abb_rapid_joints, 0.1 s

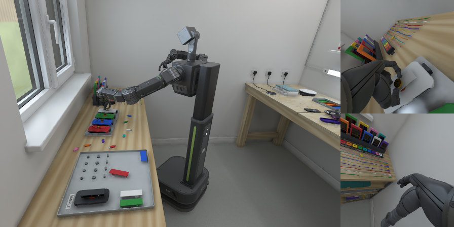R joints 102 72 -91 126 69 -75 56, 482 -266 1082, 0 -1 -100, 100 0 0, 81, tips 13 -11 103, 20 90 104, 5 89 105, -8 34 55, -18 33 50. L joints 44 56 -49 69 96 -57 -52, 562 374 843, -1 0 -100, -68 73 1, 7, tips 3 -25 90, 26 -52 92, 5 -38 60, -9 -34 54, -18 -34 48. Torso joints 736. Base. Camera -651 1342 1525, 48 -77 -42, -82 -56 8
T_ROB_R: MoveAbsJ [102.3,72.4,-90.9,125.6,69.1,-75.0,55.7], vmax, fine, tool0;
T_ROB_R: g_MoveTo 80.6;
T_ROB_R: Set_thumb [12.7,-10.7,103.2];
T_ROB_R: Set_index [20.0,89.6,103.9];
T_ROB_R: Set_middle [5.1,89.1,105.0];
T_ROB_R: Set_ring [-8.0,34.2,55.2];
T_ROB_R: Set_little [-18.0,32.9,50.2];
T_ROB_L: MoveAbsJ [44.2,56.0,-49.1,68.7,96.2,-56.6,-52.2], vmax, fine, tool0;
T_ROB_L: g_MoveTo 7.4;
T_ROB_L: Set_thumb [3.5,-24.7,90.5];
T_ROB_L: Set_index [25.9,-51.9,92.5];
T_ROB_L: Set_middle [5.5,-37.5,60.4];
T_ROB_L: Set_ring [-8.5,-34.0,54.2];
T_ROB_L: Set_little [-18.3,-33.9,48.4];
Set_torso [736.2];
Set_base [0.0,0.0,0.0];

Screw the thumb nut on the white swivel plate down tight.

T_ROB_R: MoveAbsJ [102.3,72.5,-90.9,125.7,69.1,-75.0,55.7], vmax, fine, tool0;
T_ROB_R: g_MoveTo 80.1;
T_ROB_R: Set_thumb [12.7,-10.8,103.3];
T_ROB_R: Set_middle [5.0,89.3,104.9];
T_ROB_R: Set_ring [-8.0,34.4,54.5];
T_ROB_R: Set_little [-17.9,32.9,49.6];
T_ROB_L: MoveAbsJ [44.2,56.0,-49.1,68.8,96.2,-56.6,-52.2], vmax, fine, tool0;
T_ROB_L: g_MoveTo 12.4;
T_ROB_L: Set_thumb [13.3,-21.7,90.5];
T_ROB_L: Set_index [16.6,-56.4,92.5];
T_ROB_L: Set_middle [5.5,-37.5,60.5];
T_ROB_L: Set_ring [-8.6,-34.0,53.3];
T_ROB_L: Set_little [-18.1,-33.9,48.5];
